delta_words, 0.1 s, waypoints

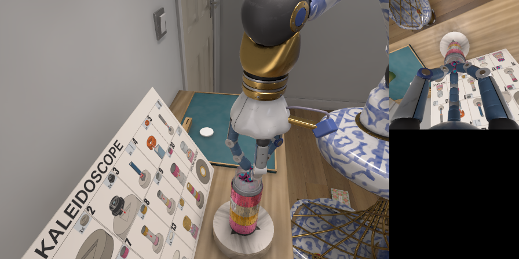R 86 323 310, -1 100 -1, -89 -1 -46, 8, tips 0 -11 146, 11 7 146, -10 6 146. Base. Camera 1364, -3 61 79, 100 5 0

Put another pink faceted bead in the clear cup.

R right 4 down 4 near 2 tipaway 0 close 8t500508496i489494494m510494494 B500500500
